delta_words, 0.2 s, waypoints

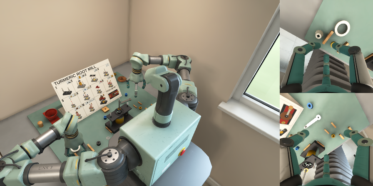R 25 824 956, 0 100 0, 87 0 -49, 102, tips 0 -59 147, 51 30 147, -51 30 146. L -270 889 514, 1 100 0, -36 1 93, 36, tips 0 26 147, 23 -13 147, -22 -13 147. Base. Camera 986, 4 67 75, 100 -6 0

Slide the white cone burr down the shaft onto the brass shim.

R right 0 close 1t500500500i500500500m500500500 L left 22 down 19 near 21 cw 6 open 1t500499500i500500500m500500500 B500500500
